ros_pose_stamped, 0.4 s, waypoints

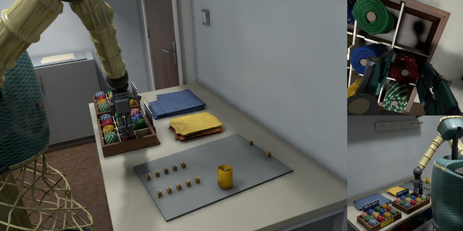R 503 38 81, 0 0 -100, 27 -96 0, 56. Base. Camera 721 -1089 630, -1 91 -41, 100 -3 -9
pose: {position: {x: 0.5029, y: 0.0380, z: 0.0809}, orientation: {x: 0.991, y: 0.135, z: -0.001, w: 0.001}}
gripper: {position: 0.0561}
base: {forward: 0.0000, left: 0.0000, turn_left: 0.000}

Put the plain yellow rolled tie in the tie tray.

pose: {position: {x: 0.5026, y: 0.0389, z: 0.0904}, orientation: {x: 0.991, y: 0.135, z: 0.000, w: 0.001}}
gripper: {position: 0.0541}
base: {forward: 0.0002, left: 0.0000, turn_left: 0.000}
